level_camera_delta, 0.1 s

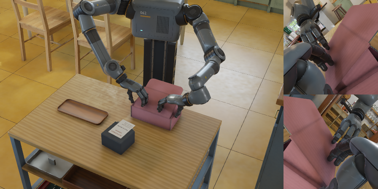R 5 1181 1507, 21 96 -17, 86 -26 -43, 58, tips 17 9 123, 27 82 125, 6 84 125, -16 84 121. L 156 1182 1432, -27 96 8, 85 28 -44, 65, tips 17 -4 123, 27 -86 124, 6 -85 125, -16 -85 121. Base. Camera 1278, 1 60 80, 100 -2 0

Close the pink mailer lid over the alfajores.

R494473495500505500520t500486500i501510501m500512500r499512500 L503501499500500500506t500501500i500495500m500495500r499495500
